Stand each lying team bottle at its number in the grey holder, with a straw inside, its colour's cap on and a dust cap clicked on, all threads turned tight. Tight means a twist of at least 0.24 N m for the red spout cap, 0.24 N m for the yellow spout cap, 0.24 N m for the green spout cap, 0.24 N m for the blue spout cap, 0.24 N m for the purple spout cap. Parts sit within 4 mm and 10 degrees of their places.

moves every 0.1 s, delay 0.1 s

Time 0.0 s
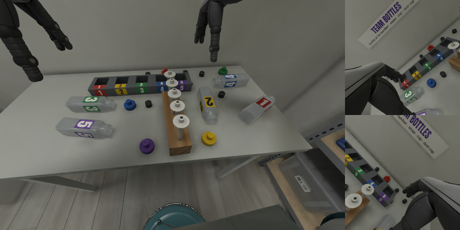C551 R520535335500600500482500598096t515488623i521606624m504606625e592513299 L441527303500600500518500402096t515512623i521394624m504394625e383502248

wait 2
R500501500 L500501500
Re501498499 Le499498499
hold
R500500500e502495497 L500500500e499494497
Re502494497 Le499493497
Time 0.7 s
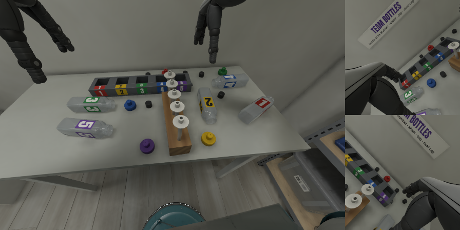C551 R519537336500600500482500598096t515488623i521606624m504606625e592513299 L441529304500600500518500402096t515512623i521394624m504394625e382503249

Re502492496 Le499491496
Re502492496 L500502500e499492496
R500502501e502492496 Le499491496
Re502491495 Le499490496
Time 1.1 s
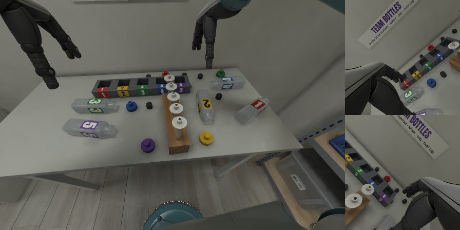C551 R519543339500600500482500598096t515488623i521606624m504606625e592516300 L440535307500600500518500402096t515512623i521394624m504394625e381505250

Re502490495 Le499489496
Re502489495 Le499489496
Re502489495 Le499489496
Re502490495 Le499489496
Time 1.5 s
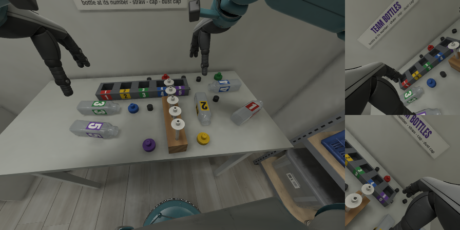C551 R518550343500600500482500598096t515488623i521606624m504606625e592519302 L439542311500600500518500402096t515512623i521394624m504394625e380508252

Re502489495 Le499488496
Re501488495 Le500487496
Re501489495 Le500488497
Re501488495 Le500488497
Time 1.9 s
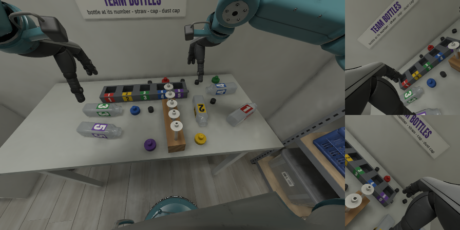C551 R517560347500600500482500598096t515488623i521606624m504606625e592523304 L439552316500600500518500402096t515512623i521394624m504394625e379512255

R500500500e501487495 Le500487497
Re500487495 Le500486497
Re500487495 Le501486497
R500500500e500487495 Le501486497
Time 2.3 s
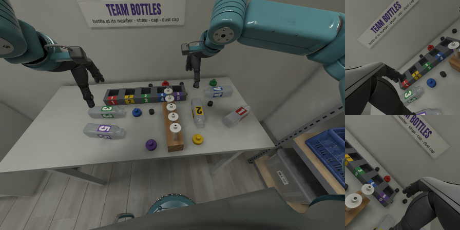C551 R517570352500600500482500598096t515488623i521606624m504606625e591527306 L438562320500600500518500402096t515512623i521394624m504394625e379516258

Re500487496 L500500500e501486498
Re499488496 Le501487498
Re499487496 Le501487498
Re499487496 Le501487498
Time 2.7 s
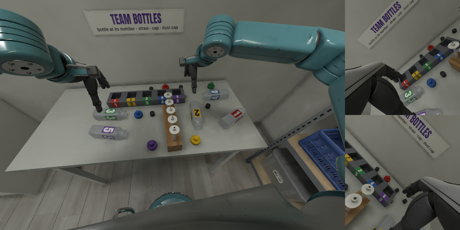C551 R516580355500600500482500598096t515488623i521606624m504606625e590531308 L437571323500600500518500402096t515512623i521394624m504394625e379519261

Re499489497 Le501489499
R500499500e499491497 Le501491499
Re499493498 L500499500
Re499493498 Le501494499
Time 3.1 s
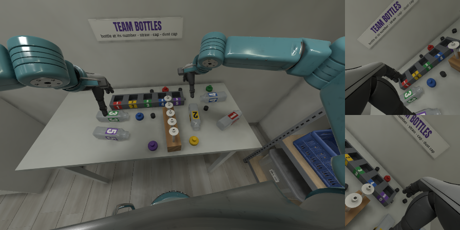C551 R515587358500600500482500598096t515488623i521606624m504606625e589535309 L437580326500600500518500402096t515512623i521394624m504394625e379523263

hold
hold
Re500497499 L500499500e501496500
R500498500 L500498500
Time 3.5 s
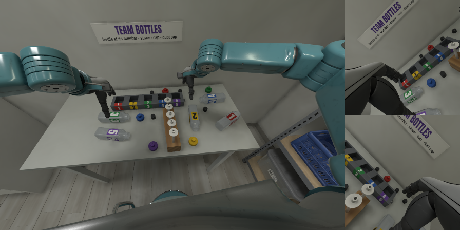C551 R515590358500600500482500598096t515488623i521606624m504606625e589536310 L436582327500600500518500402096t515512623i521394624m504394625e379524264

hold
hold
hold
hold
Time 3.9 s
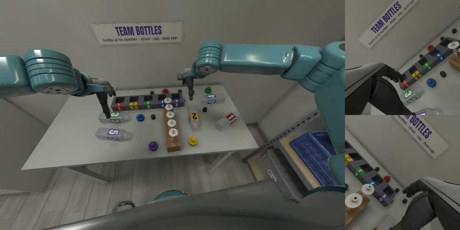C551 R515591359500600500482500598096t515488623i521606624m504606625e589537310 L436583327500600500518500402096t515512623i521394624m504394625e379525264

R502500500 L498499498m500501500
R513507500500499501500t500506501i500494501m500494500 L488500493500502500500t500496501i500505501m500505500
R525515499499498501500t500511501i500489501m500489500 L477501486500504500500
R536521499499496502500t500513503i500492502m500494500 L467501479500508500500t500496501i500505501m500505500
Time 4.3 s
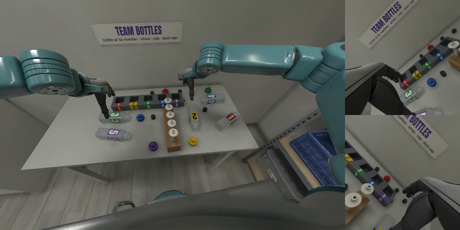C551 R519593359500600500481500598096t515491624i521601625m504603625e594539307 L433583325500600500516500401096t515510624i521398625m504397625e375527258

R541524499499494504500t500502500i500499500m500499500 L461501475500511500500t500494500i500504500m500505500
R543526499499492505500t500501500i500499500m500497500 L458501474500513500500t500494501i500503501m500501500
R544526499498491505500t500514501i500490501m500494500 L458501475500514500500t500481502i500511501m500505500
R544526500498492505500t500499499i500500499m500498500 L458501475500514500500t500497500i500502500m500502500
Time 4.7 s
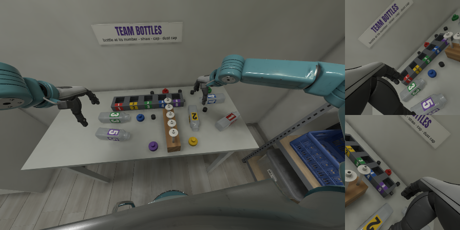C551 R534602359495600498473501596084t515498625i521597626m504598625e606543299 L419584316500600500502500400087t515504625i521402626m504401625e366531240

R544526500498492505500t500504500i500498500m500498500e523504475 L458501475500513500500t500488501i500507501m500506500
R544526499498492505500t501516499i500490500m500493500e518501479 L459502474499513501500t500508499i500495499m500499500
R544525500498491504500t500496499i500501499m500501500 L461502475499512501500m500499500
R544526500498491504500i500505499m500502500 L467501480500509500500
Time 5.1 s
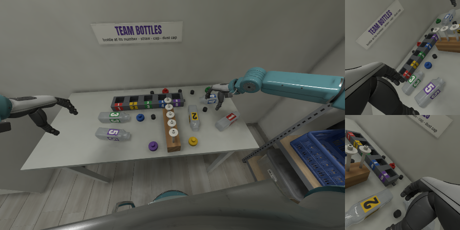C551 R552613358488599493461501592069t515507625i521590626m504593625e616545288 L401584305500600500482500402072t515494626i521408627m504405625e363538216

R544527500499492505500 L476501486500505500500t500504499
R544526500499492505500i500503500 L487501493
R543526500499492504500
R538525500499493503500 L500500500
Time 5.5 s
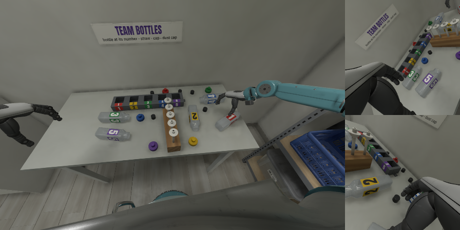C551 R574626358482598489449500586081t515499624i521595625m504594625e620550283 L390584298501600501474501403084t515503625i521403626m504403625e364542206

R532523499499495502500
R521519499
R510515500
R503509500
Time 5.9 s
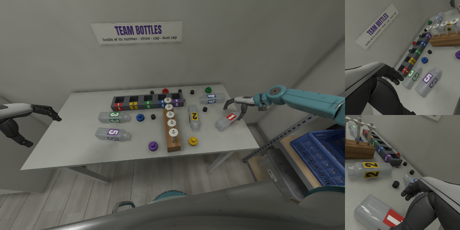C551 R585635357479597486444500583081t515499624i521595625m504594625e618556283 L390584298500600501474501403085t515503624i521403625m504403625e364542206

R501503500
hold
hold
R500510499t500504500i500498500m500497500
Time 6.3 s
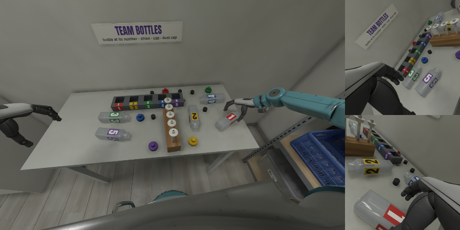C551 R586637358480597486444500583081t515499624i521595625m504594625e618556283 L390584298500600501474501403085t515503624i521403625m504403625e364542206

R500519499t500506500i500495500m500495500
R500523499t500506500m500495500
R500521499t500506500i500495500m500495500
R500518499t500506500i500495500m500495500
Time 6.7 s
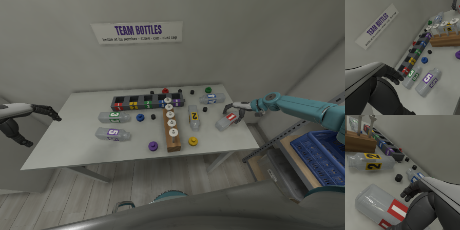C551 R586644357480597486444500583071t515504624i521590625m504590625e616560285 L390584298500600500474501403085t515503624i521403625m504403625e364541206

R500514500t500505500i500495500m500495500
R500508500t500505500i500495500m500495500
R500502500t500505500i500495500m500495500
Rt500505500i500495500m500495500
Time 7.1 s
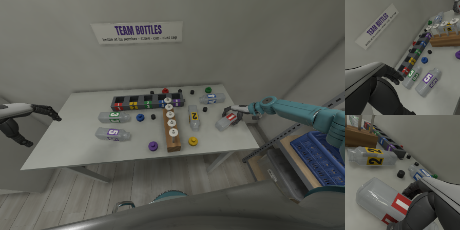C551 R586649357480597486444500583058t515510624i521584625m504584625e613564286 L390584298500600500474501403085t515503624i521403625m504403625e364542206

Rt500504500i500495500m500495500
Rt500499500i500495500m500499500
Rt500505500i500497500m500499500
Rt501515499i500493499m500496499
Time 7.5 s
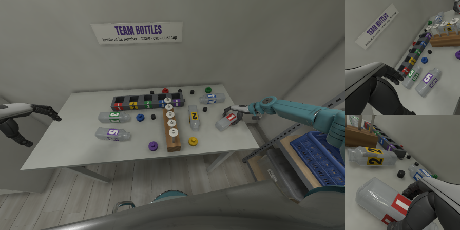C551 R586649357480597486444500583054t515511624i521580626m504580626e613564286 L390584298500600501474501403085t515503624i521403625m504403625e364542206

Rt501524496i500488498m500493498
R500498500t501524496i500486498m500492498
R500491500t501525495i499484497m500490498
R499481500e508484496
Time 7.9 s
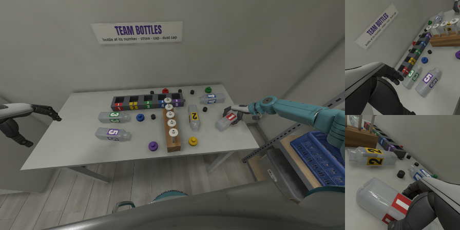C551 R586648357480597486444500583050t515514624i521580625m504580625e614563285 L390584298500600500474501403085t515503624i521403625m504403625e364542206

R498468500501500499500t502524495e512476495
R496458500503499499500
R491453500506497497500
R485453501509495495500
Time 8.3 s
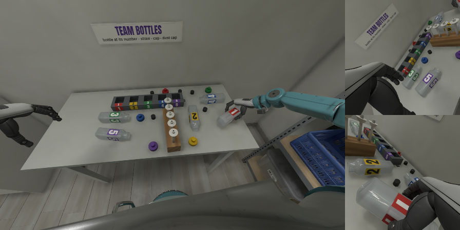C551 R584631357483598491442497582050t515514624i521579625m504580625e620553281 L390584298500600500474501403085t515503624i521403625m504403625e364542206

R478457502511494493500
R474465502512494493500
R476475501511494494500
R481483501508495496500
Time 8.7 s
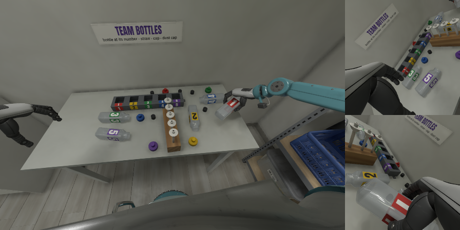C551 R575616358493600507435490575050t515514624i521579625m504580625e623547277 L390584298500600500474501403085t515503624i521403625m504403625e364542206

R489492501504498498500
hold
R499500500
R500500500500499500500
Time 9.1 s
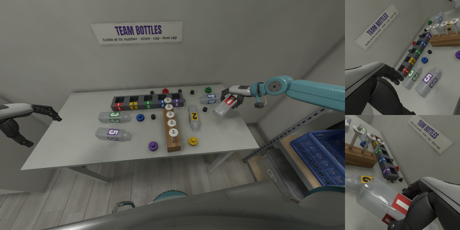C551 R572614359494599510434489574050t515514624i521579625m504580625e623546277 L390584298500600500474501403085t515503624i521403625m504403625e364542206

hold
R500500500
B501500500
B507504504
